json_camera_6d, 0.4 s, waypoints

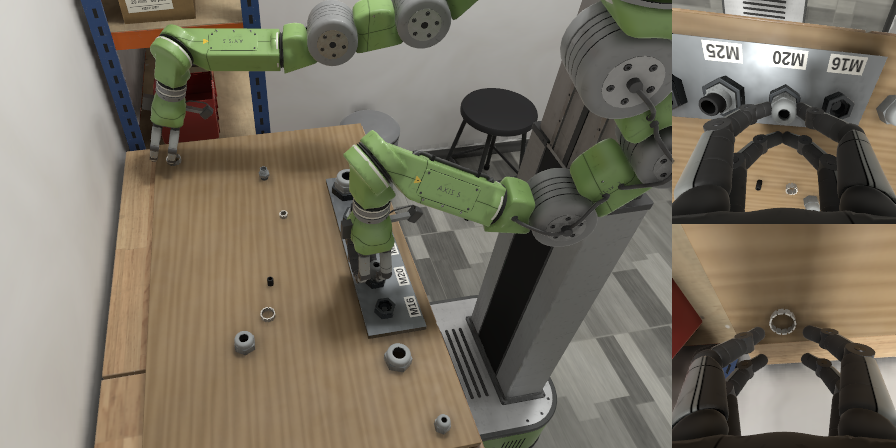R -388 -168 1241, -30 68 67, 12 72 -68, 42, tips 18 -28 146, 18 29 146, -18 29 146, -18 -28 146. L 55 83 992, -1 69 72, 26 70 -67, 21, tips 19 18 146, 18 -19 146, -18 -7 142, -18 4 142. Base. Camera 832, 1 -69 -72
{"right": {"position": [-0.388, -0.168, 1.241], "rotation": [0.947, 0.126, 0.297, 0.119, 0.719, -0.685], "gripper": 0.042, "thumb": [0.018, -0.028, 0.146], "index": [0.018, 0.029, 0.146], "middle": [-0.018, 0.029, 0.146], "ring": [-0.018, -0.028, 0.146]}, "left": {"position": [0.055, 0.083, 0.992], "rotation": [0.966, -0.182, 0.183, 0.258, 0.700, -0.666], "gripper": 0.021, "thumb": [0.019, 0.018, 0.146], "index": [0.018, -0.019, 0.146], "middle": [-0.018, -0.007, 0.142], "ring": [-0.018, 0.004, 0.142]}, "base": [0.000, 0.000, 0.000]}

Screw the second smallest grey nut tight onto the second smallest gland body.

{"right": {"position": [-0.388, -0.169, 1.241], "rotation": [0.947, 0.126, 0.296, 0.119, 0.719, -0.685], "gripper": 0.042, "thumb": [0.018, -0.029, 0.146], "index": [0.018, 0.029, 0.146], "middle": [-0.018, 0.029, 0.146], "ring": [-0.018, -0.029, 0.146]}, "left": {"position": [0.060, 0.073, 1.005], "rotation": [0.786, 0.449, -0.425, -0.618, 0.564, -0.548], "gripper": 0.006, "thumb": [0.019, 0.003, 0.140], "index": [0.018, 0.004, 0.137], "middle": [-0.018, 0.002, 0.137], "ring": [-0.018, -0.005, 0.138]}, "base": [0.000, 0.000, 0.000]}
